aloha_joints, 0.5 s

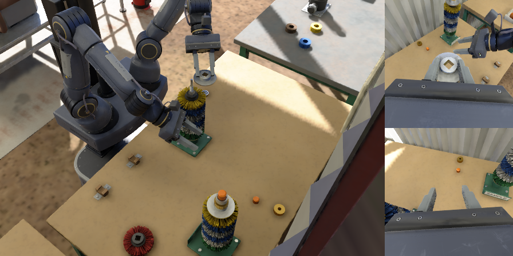R joints -71 26 -76 110 -112 -26 -77, 549 -129 949, 73 31 -61, 39 -92 0, 55. L joints 42 23 91 95 142 -48 2, 476 22 1090, 54 -60 -59, -75 -66 0, 37. Torso joints 345. Base. Camera 971 -731 1894, -37 52 -77, 81 59 0
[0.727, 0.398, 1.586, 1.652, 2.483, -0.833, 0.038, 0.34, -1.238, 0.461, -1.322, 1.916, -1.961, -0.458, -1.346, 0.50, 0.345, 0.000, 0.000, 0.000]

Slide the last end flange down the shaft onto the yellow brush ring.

[0.796, 0.380, 1.743, 1.730, 2.456, -0.844, 0.136, 0.23, -1.238, 0.462, -1.324, 1.915, -1.962, -0.459, -1.343, 0.50, 0.345, 0.000, 0.000, 0.000]
